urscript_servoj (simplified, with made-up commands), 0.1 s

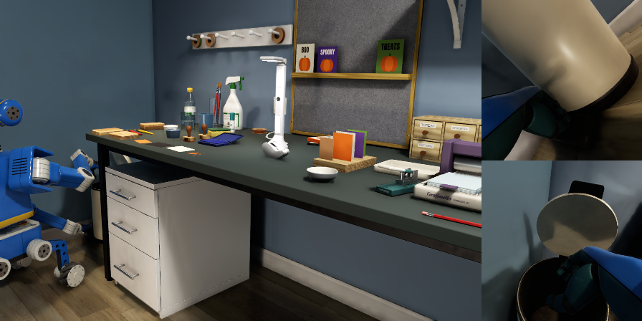R joints 69 5 -42 58 6 -74 100, 765 90 411, 40 36 -84, 79 -61 12, 40, tips 15 19 124, 21 74 125, 4 75 125. L joints 37 7 -56 36 -38 -43 110, 679 114 28, 39 9 -91, -88 -26 -40, 0, tips 15 -48 122, 22 -53 126, 4 -50 125. Torso joints 23. Base. Camera -1089 -1741 1034, 88 42 -21, 43 -90 1
right: servoj([1.2019, 0.0789, -0.7327, 1.0057, 0.1039, -1.2895, 1.7530])
right: rq_move(148)
right: set_thumb([0.015, 0.019, 0.124])
right: set_index([0.021, 0.074, 0.125])
right: set_middle([0.004, 0.075, 0.125])
left: servoj([0.6504, 0.1196, -0.9822, 0.6201, -0.6713, -0.7471, 1.9121])
left: rq_move(255)
left: set_thumb([0.015, -0.048, 0.122])
left: set_index([0.022, -0.053, 0.126])
left: set_middle([0.004, -0.050, 0.125])
set_torso([0.023])
set_base([0.000, 0.000, 0.0000])

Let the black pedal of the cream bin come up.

right: servoj([1.1959, 0.0812, -0.7491, 1.1638, 0.1215, -1.4184, 1.7738])
right: rq_move(149)
right: set_middle([0.004, 0.074, 0.125])
left: servoj([0.6545, 0.1050, -0.9875, 0.5770, -0.6802, -0.7309, 1.9345])
left: set_thumb([0.016, -0.052, 0.120])
left: set_index([0.021, -0.043, 0.122])
left: set_middle([0.004, -0.047, 0.123])
set_base([0.000, 0.000, -0.0001])
